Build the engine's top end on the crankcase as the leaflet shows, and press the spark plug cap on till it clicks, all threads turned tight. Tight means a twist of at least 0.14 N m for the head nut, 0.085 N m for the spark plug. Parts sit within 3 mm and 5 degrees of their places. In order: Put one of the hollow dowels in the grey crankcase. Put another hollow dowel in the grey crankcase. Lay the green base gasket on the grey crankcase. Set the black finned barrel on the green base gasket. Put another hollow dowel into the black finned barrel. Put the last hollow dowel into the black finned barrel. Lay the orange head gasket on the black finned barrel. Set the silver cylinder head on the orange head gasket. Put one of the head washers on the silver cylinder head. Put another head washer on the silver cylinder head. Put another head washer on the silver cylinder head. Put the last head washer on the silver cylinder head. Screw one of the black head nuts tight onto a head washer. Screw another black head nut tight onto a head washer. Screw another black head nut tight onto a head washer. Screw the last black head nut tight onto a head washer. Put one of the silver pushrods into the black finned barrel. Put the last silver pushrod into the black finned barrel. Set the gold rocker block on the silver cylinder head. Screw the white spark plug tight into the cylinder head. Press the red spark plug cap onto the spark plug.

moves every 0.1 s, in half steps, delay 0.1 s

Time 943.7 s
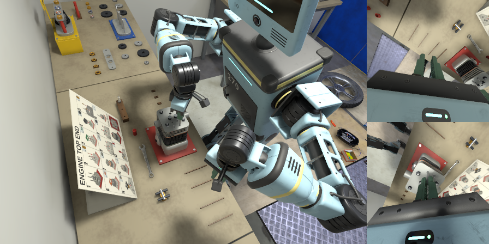C554 R506674378500600500464499407004e486623452 L537668314500600500425500566017e604636285

R500510500
R500510500
R500510500
R500512500
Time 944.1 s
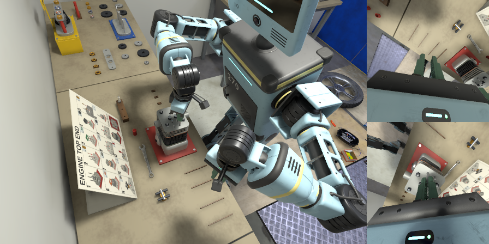C554 R506676378500600500464499407004e486624452 L537668314500600500425500566017e604636285

R500512500
R500512500
R500512500
R500512500
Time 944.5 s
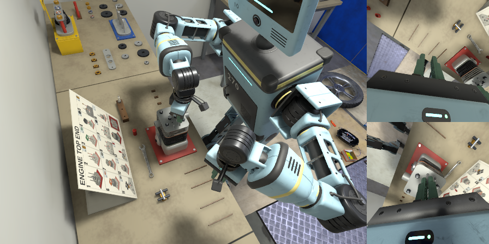C554 R506679378500600500464499407004e486625452 L537668314500600500425500566017e604636285

R500510500
R500510500
R500510500
R500512500
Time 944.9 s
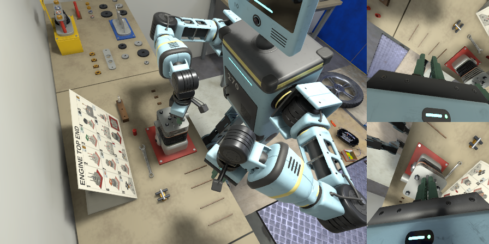C554 R506681378500600500464499407004e485626452 L537668314500600500425500566017e604636285

R500512500
R500512500
R500510500
R500510500
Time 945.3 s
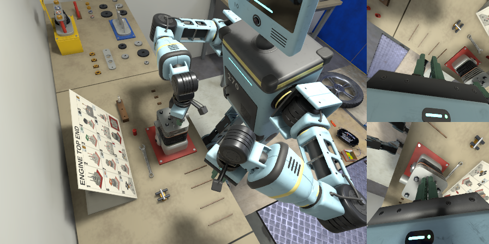C554 R506684378500600500464500407004e485628452 L537668314500600500425500566017e604636285

R500512500500502500500
R498512500
R498510500
R500510500
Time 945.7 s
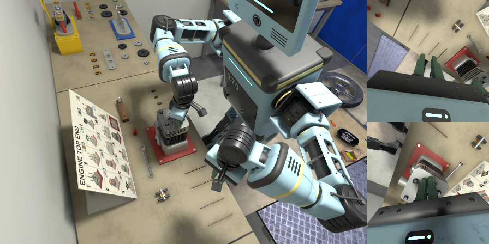C554 R506686378500600500463499407004e485629452 L537668314500600500425500566017e604636285

R500512500
R500510500
R500500500
hold
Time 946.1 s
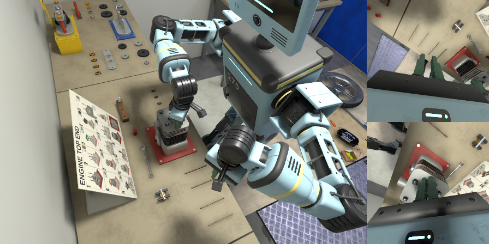C554 R506687378500600499463499407004e485629452 L537668315500600499425500566017e604636285

hold
hold
hold
hold
R500500500500500500510
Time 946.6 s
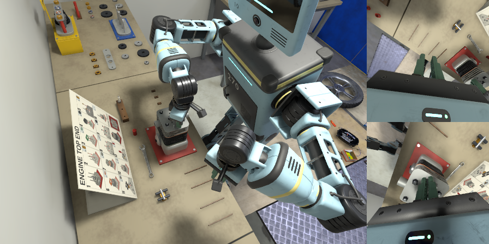C554 R506687378500600500464499407004e485629452 L537668314500600500425500566017e604636285

hold
hold
hold
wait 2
R500482500 L500498500500484500540
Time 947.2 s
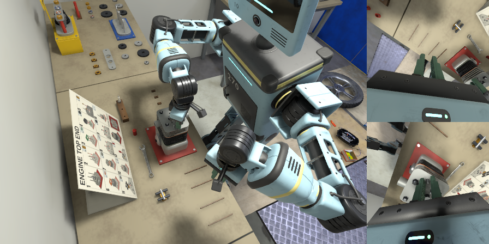C554 R506687378500600500464499407014e485629452 L537668314500600500425500566017e604636285

R500466500 L498494500500466500540
R499460504 L494498501500442500539
R497464512 L489506503500422500500
R485472537 L481518504500414500500
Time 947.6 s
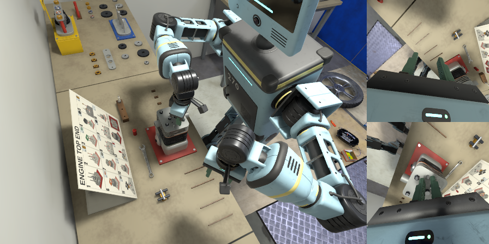C554 R506679379500600499463499407014e485626453 L535668315500600499405500531060e603636286

R471480567 L472528504500412500500e481502502
R460482597 L464540506500412500500e477502503
R453482618 L457546508500412500500e468504505
R449482627 L451556509500412500500
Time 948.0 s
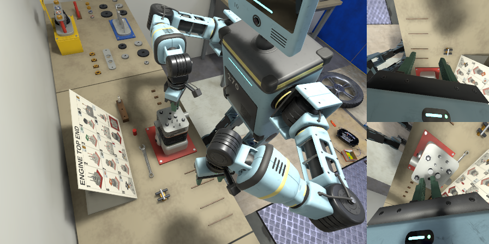C554 R498675398499600499463499407014e480624473 L528676316501600500406501467060e597636286

R449486627 L447566508500412502500
R449486627e507506633 L440574508500414502500
R449486627e518508630 L436582509500412502500
R448486629e529512628 L430588510500412502500
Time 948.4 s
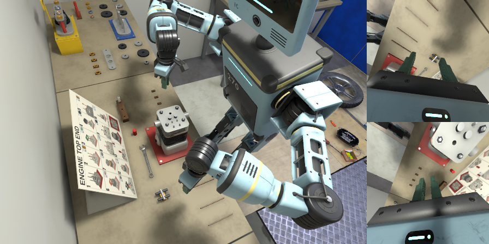C554 R487672425499600499463499407014e481626502 L516691317501600500445500416060e586642288

R448486629500498498500e538516622 L427592511500412502500
R450490624e543522611 L429592512500416500500
R453488616e546522598 L432586508500422502500
R460492599e542516574 L443576507500430502500
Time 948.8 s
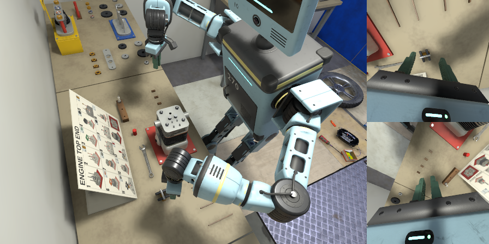C554 R476669452500600499464499407014e490630526 L500711319501600500505500400060e572649294

R469492577 L455562506500442502500
R477494554 L472546504500454502500
R485496537 L485534501500468502500
R491498518 L494526501500482502500
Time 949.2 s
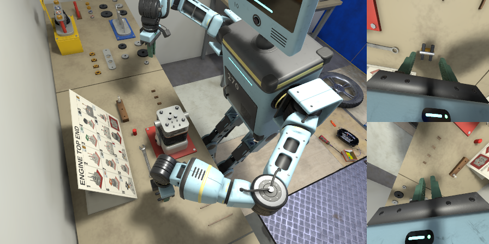C554 R471668465500600499464500407014e496633535 L494721320500600500539500408060e566655298

L498524500
R500500500 L500514500500500500500
hold
hold
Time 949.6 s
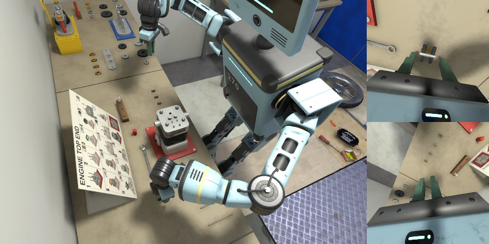C554 R471668466500600500464500407014e496633536 L493725320500600500542500409060e566656299

hold
L500500500
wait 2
L500502500
L500506500
L500510500
L500510500
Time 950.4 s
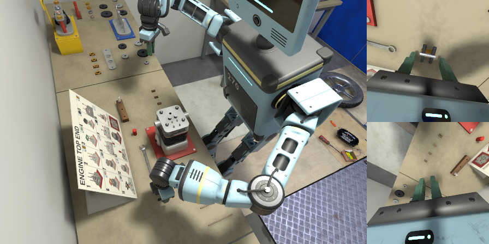C554 R471668466500600500464500407014e496633535 L493725320500600500541500409060e566656299

L500510500
L500510500
L500510500
L500510500
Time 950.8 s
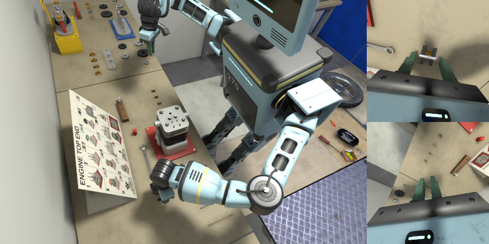C554 R471668466500600500464500407014e496633535 L493728320500600500541500409060e566658299

L502512500
L502512500
L500508500
hold
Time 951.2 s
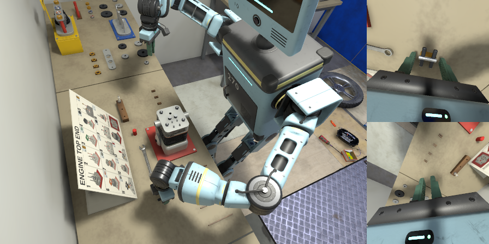C554 R471668466500600500464500407014e496633535 L494730320500600500541500409060e566659299

hold
hold
L500500500500500500466
hold
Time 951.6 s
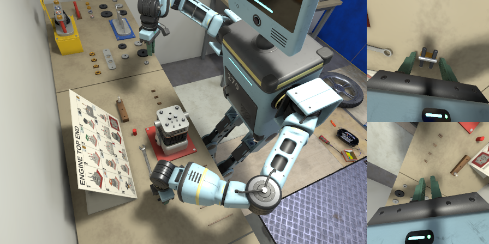C554 R471668466500600500464500407014e496633535 L493730320500600500541500409057e566659300

hold
hold
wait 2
L500482500
L500458502500504500500
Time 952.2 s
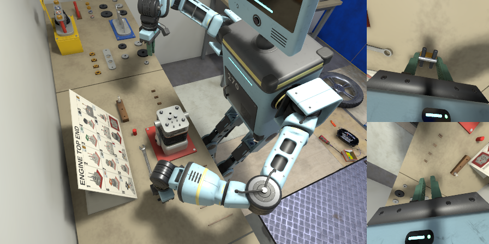C554 R471668466500600500464500407014e496633536 L493730320500600500541500409043e566658299

L500422508502514500500
L502394517502524500500e502446490
L504378534500534500500
L508380551500544500500
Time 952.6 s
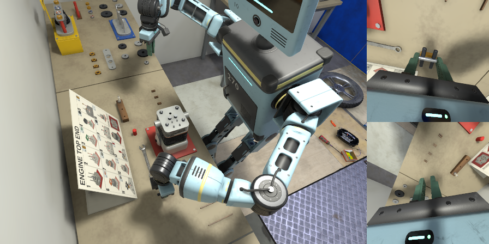C554 R471668466500600500464500407014e496633535 L494712323499600500529500404043e566648298

L509388572500554500500
L512400587500560500500
L514414602500566498500
L516424611500570498500
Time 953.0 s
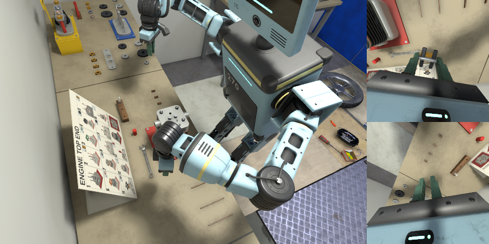C554 R471668466500600500464500407014e496633535 L496689339499600500489500401043e561639301

L518438620500576500500
L518450622500576500500
L517462615500574500500e452474552
L514472602502568499500e457480551
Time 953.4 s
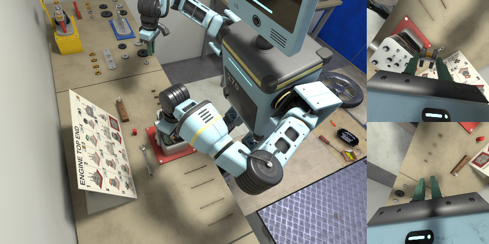C554 R471668466500600500464500407014e496633535 L500676365500600500437500422043e551633311

L512482579502560499500e465490543
L509494558500550500500e474498531
L505502532500534500500
L503510515502520500500
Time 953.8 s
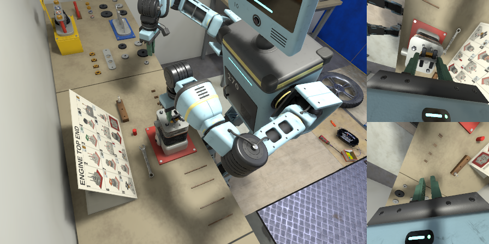C554 R471668466500600500464500407014e496633535 L502673380500600500411500454043e545632318

L501518504502510500500
L500522500
L500516500
L500506500
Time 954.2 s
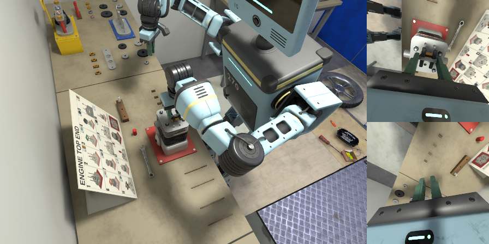C554 R471668466500600500464500407014e496633535 L502677381500600501408501461043e545634318

hold
hold
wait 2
L498504500500498500500
L498508500
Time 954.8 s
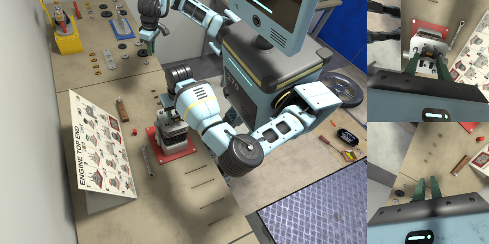C554 R471668466500600500464500407014e496633535 L502678381500600501408501460043e545634318

L500510500
L500508500
L500508500
L500510500
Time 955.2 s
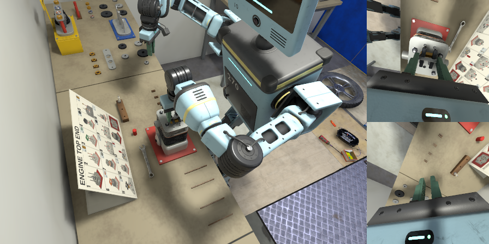C554 R471668466500600500464500407014e496633535 L502680381500600501409501460043e545635318

L500510500
L500510500
L500510500
L500510500
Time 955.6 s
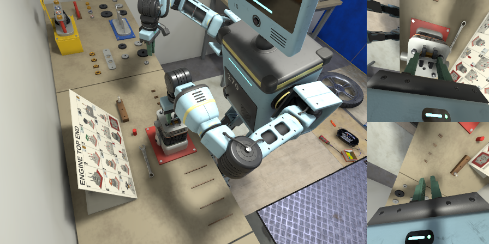C554 R471668466500600500464500407014e496633535 L502682381500600500409500460043e545636318

L500514500
L500500500
hold
hold
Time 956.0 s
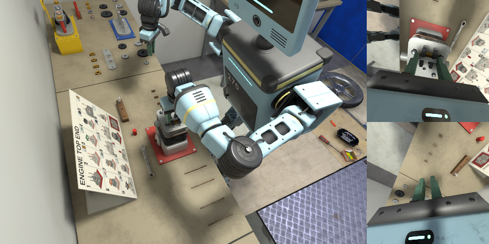C554 R471668466500600500464500407014e496633535 L502682381500600501409500460043e545636318

hold
hold
hold
L500500500500500500510
L500500500500500500507
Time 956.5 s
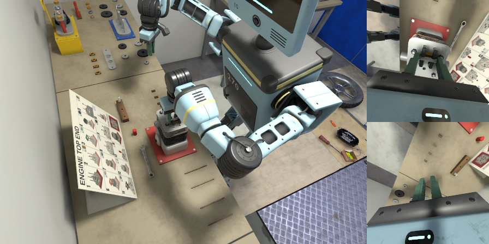C554 R471668466500600500464500407014e496633535 L502682381500600501409500460043e545636318

hold
hold
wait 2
R485512492500500500515 L500484500
R470528480 L500468500
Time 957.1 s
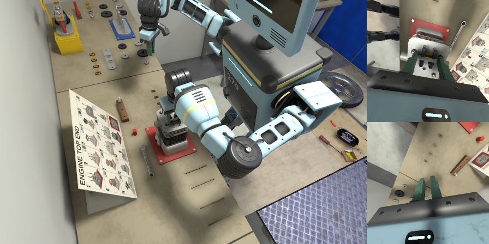C554 R470668466500600500464500407014e496633535 L502682381500600501409500460050e545636318

R444552466 L500462498
R425572453 L504468491
R412586446 L516476469
R407590442e459522430 L529482441
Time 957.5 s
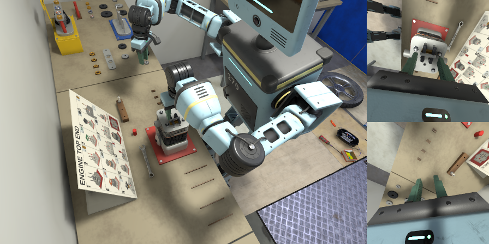C554 R458680458501600500464500407029e488637525 L503674380500600501409500460050e547633316

R407590442500502502500 L544484410
R409588443 L555486392498500500500
R420584450 L559490383
R432572457 L559490383
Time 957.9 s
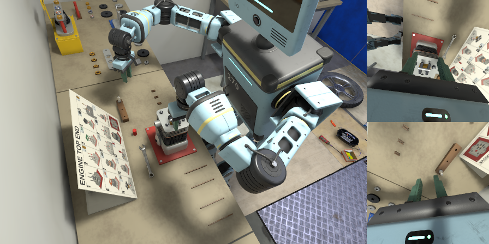C554 R438700446501600500463501407029e480644507 L513671360500600500409500460050e564633300

R451556472 L561490383
R469546482 L561492383e612504447
R485534492 L560492387
R495528497 L555492394
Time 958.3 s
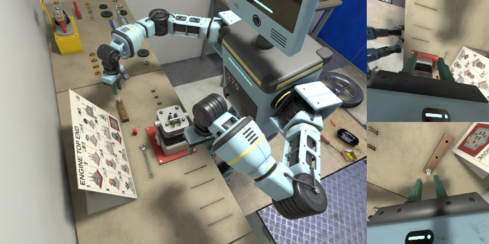C554 R429711440501600500464501407029e478649498 L526669335500600500409500460050e587635289

R498516500 L546494410
L535496430
L524498452
L516500469
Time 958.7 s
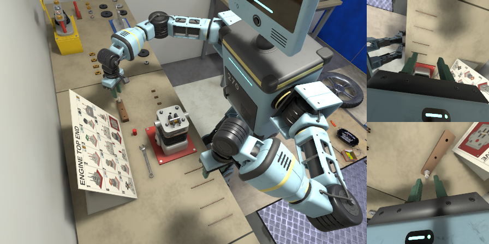C554 R429714440500600500464500407029e478650498 L535668317500600500409500460050e602638285

L508500483
hold
hold
hold
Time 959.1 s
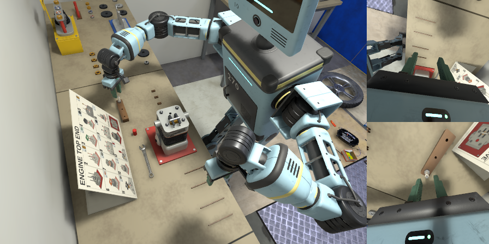C554 R429714440500600500464500407029e478650498 L537668314500600500409500460050e603638285

R502502500
R503506503
R503510505
R500512502
R500512500
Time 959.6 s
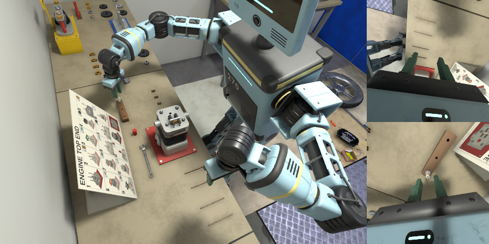C554 R429716441500600500464500407029e478650499 L537668314500600500409500460050e603638285

R500510500500500502500
R500510500
R500512500
R500512500
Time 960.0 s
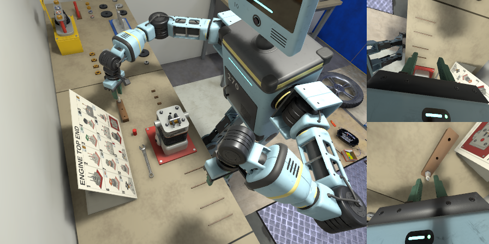C554 R429718441499600500464500407029e479651499 L537668314500600500409500460050e603638285

R500512500
R500512500
R500512500
R500510500
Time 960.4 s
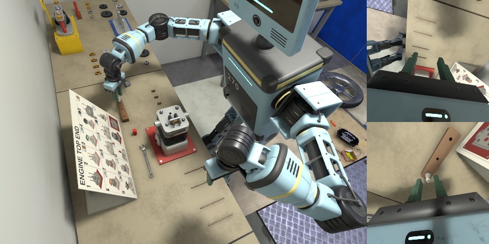C554 R429721441499600500464500407029e479653499 L537668314500600500409500460050e603638285

R500510500
R500508500
hold
hold
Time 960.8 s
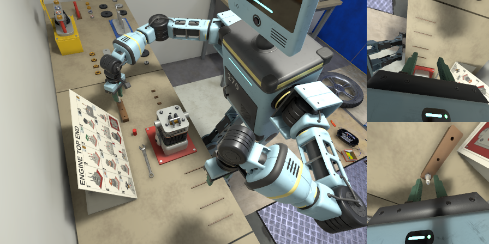C554 R429722441499600500464500407029e479653499 L537668314500600500409500460050e603638285

R500500500
hold
R500500500500500500470
hold
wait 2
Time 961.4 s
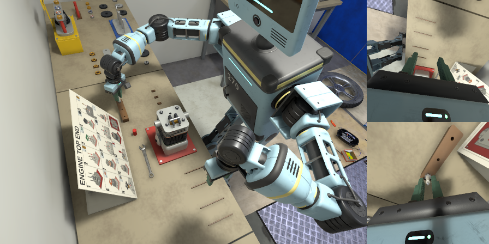C554 R429722441499600500464500407009e479653499 L537668314500600500409500460050e603638285

hold
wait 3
R500484500
R500464500
R505450497500492500500
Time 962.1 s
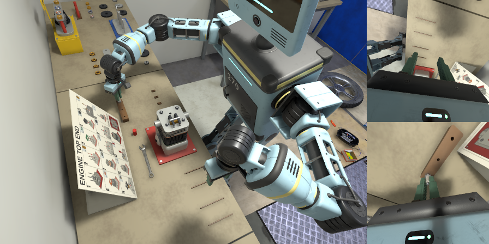C554 R429720441499600500464500407009e479652499 L537668314500600500409500460050e603638285

R514448491500482498500
R535444475500466498500
R557442458500452500500e500466502
R578438443500444500500
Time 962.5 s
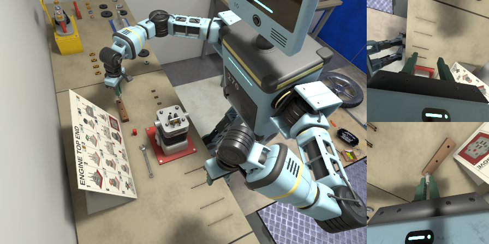C554 R435709437500600500481500402009e479646500 L537668315500600500409500460050e603638285

R587434437500442500500
R592434434500442498500
R594434434500444498500
R594436434500446498500
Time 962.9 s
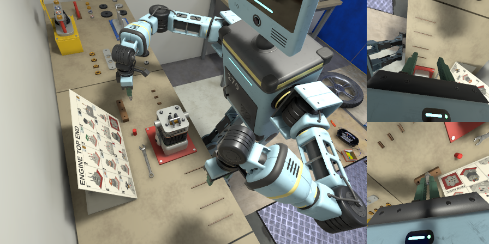C554 R453695424500600500524500403009e478639496 L537668314500600500409500460050e603638285

R592436434500446500500
R593436432500446500500e500462442
R593436432500446498500e503458437
R592440434500444498500
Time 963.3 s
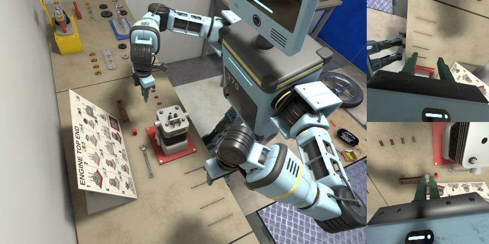C554 R471682411500600500556500417009e478634487 L537668315500600500409500460050e603638285

R587444437500444500500
R577452445500448500500
R565460454500454500500
R545476468500460500500
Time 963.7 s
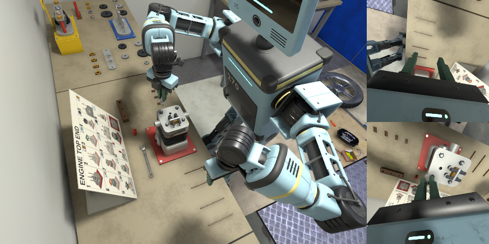C554 R491669396500600500587500450009e480626470 L537668314500600500409500460050e603638285

R527492480500466500500
R513518491500482498500
R503538497
R498540500500500500500
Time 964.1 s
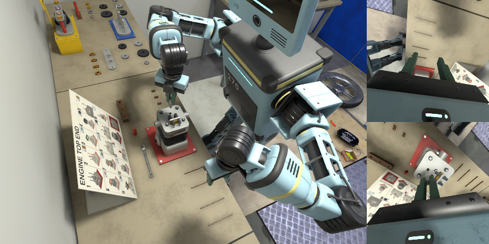C554 R496670392500600501595500468009e480628466 L537668314500600500409500460050e603638285

R498528501
R500516500
R500506500
hold
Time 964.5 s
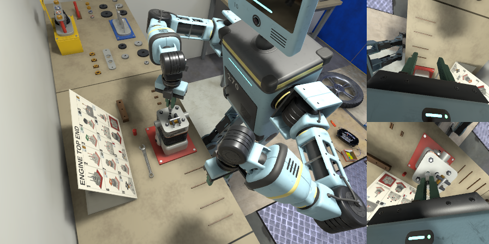C554 R496675392500600501595500468009e480630466 L537668315500600500409500460050e603638285

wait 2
R500500500
R500504500
R500508500
R500510500
